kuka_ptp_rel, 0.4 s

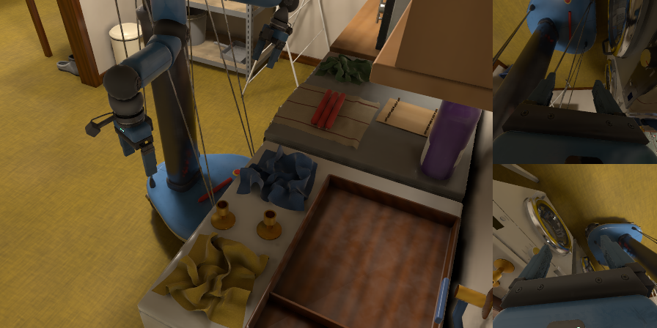R joints 74 -3 106 0 -102 -144, 172 -538 926, 0 0 -100, -94 35 0, 94. L joints 17 -30 112 23 -102 -130, 191 160 876, -20 -46 -87, 91 -41 0, 71. Torso joints 817. Base. Camera 757 -1108 1610, -33 66 -67, 89 45 0

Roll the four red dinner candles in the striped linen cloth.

R: PTP_REL {A1 -0.02, A2 -0.03, A3 0.05, A4 -0.01, A5 -0.01, A6 0.01}
L: PTP_REL {A1 -6.88, A2 -5.92, A3 3.11, A4 -8.65, A5 13.35, A6 7.81}
L: GRIP(44.0)
